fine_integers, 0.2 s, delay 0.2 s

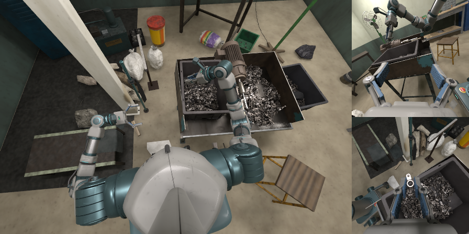R 514 -197 998, 43 53 -73, 78 -62 1, 17. L 384 118 945, 0 -100 -7, -92 3 -39, 96. Base. Camera 64 -12 1638, 35 -8 -93, -22 -97 0
51376,-19682,99763,-23925,-11596,-9589,1732,38403,11783,94507,10307,-15592,14575,9600,0,0,0

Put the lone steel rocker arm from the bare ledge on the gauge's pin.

51381,-19696,103258,-23933,-11606,-9591,0,38407,11799,97948,10316,-15591,14566,9600,0,-1,0
